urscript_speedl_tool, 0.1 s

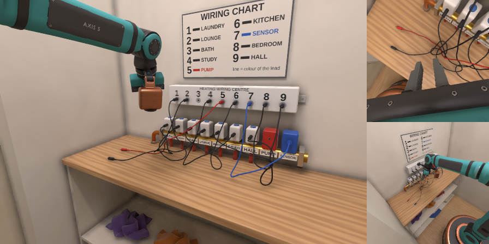R -132 120 740, -7 91 40, 96 -5 26, 22. Camera 366, -1 25 97, 100 2 0

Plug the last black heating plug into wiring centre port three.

speedl(in_tool([0.064, -0.206, 0.164, 0.34, -0.02, -0.84]), a=5)
rq_move(205)
